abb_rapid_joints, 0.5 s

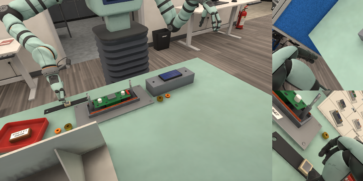R joints 8 76 -38 107 45 -42 62, 397 -414 885, 0 0 -100, 100 -1 0, 22, tips 14 15 90, 13 64 91, 5 37 62. L joints 17 17 18 128 75 -140 54, 413 328 1055, 0 0 -100, -100 0 0, 81, tips 13 10 103, 18 -89 104, 3 -90 105. Torso joints 358. Base. Camera 1010 -301 1293, -75 27 -60, 40 91 -9
T_ROB_R: MoveAbsJ [7.7,76.4,-37.5,106.7,45.4,-41.9,61.9], vmax, fine, tool0;
T_ROB_R: g_MoveTo 22.4;
T_ROB_R: Set_thumb [13.7,15.2,90.5];
T_ROB_R: Set_index [13.5,63.9,91.2];
T_ROB_R: Set_middle [5.2,36.6,62.5];
T_ROB_L: MoveAbsJ [17.2,17.1,18.3,127.6,74.5,-139.8,53.8], vmax, fine, tool0;
T_ROB_L: g_MoveTo 80.6;
T_ROB_L: Set_thumb [12.7,10.3,103.3];
T_ROB_L: Set_index [17.8,-89.0,104.3];
T_ROB_L: Set_middle [3.4,-89.5,105.2];
Set_torso [357.9];
Set_base [0.0,0.0,0.0];

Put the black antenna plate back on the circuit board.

T_ROB_R: MoveAbsJ [7.3,72.2,-38.5,102.6,42.1,-40.0,60.4], vmax, fine, tool0;
T_ROB_R: g_MoveTo 22.8;
T_ROB_R: Set_thumb [13.9,15.5,90.6];
T_ROB_R: Set_index [13.5,64.0,91.3];
T_ROB_R: Set_middle [5.2,36.6,62.8];
Set_base [0.1,0.0,0.0];
